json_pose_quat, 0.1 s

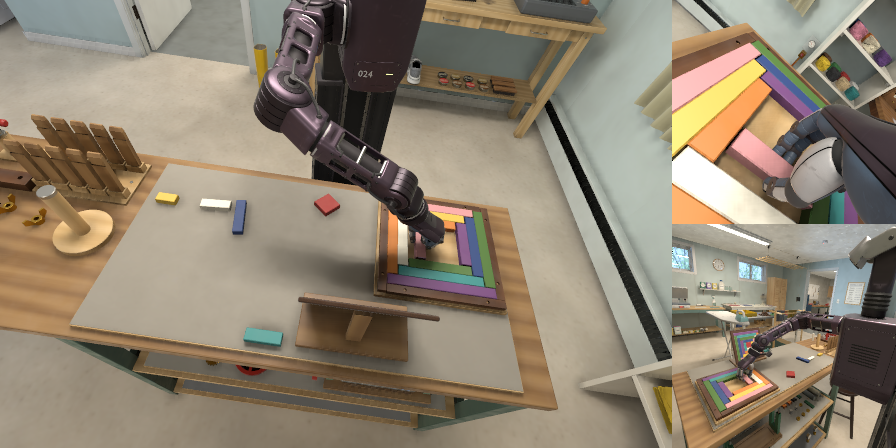R 502 74 44, -1 0 -100, 23 97 0, 19, tips 13 24 104, 20 55 105, 5 55 105, -8 36 47, -19 35 42. Base. Camera 890 -224 665, -58 13 -81, 10 99 9
{"arm": {"position": [0.502, 0.074, 0.044], "rotation": [0.007, -0.116, -0.993, -0.001], "gripper": 0.019, "thumb": [0.013, 0.024, 0.104], "index": [0.020, 0.055, 0.105], "middle": [0.005, 0.055, 0.105], "ring": [-0.008, 0.036, 0.047], "little": [-0.019, 0.035, 0.042]}, "base": [0.000, 0.000, 0.000]}

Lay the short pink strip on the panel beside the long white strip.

{"arm": {"position": [0.503, 0.074, 0.041], "gripper": 0.005, "thumb": [0.013, 0.026, 0.104], "index": [0.020, 0.054, 0.105], "middle": [0.005, 0.054, 0.105], "ring": [-0.008, 0.035, 0.048], "little": [-0.018, 0.035, 0.043]}}
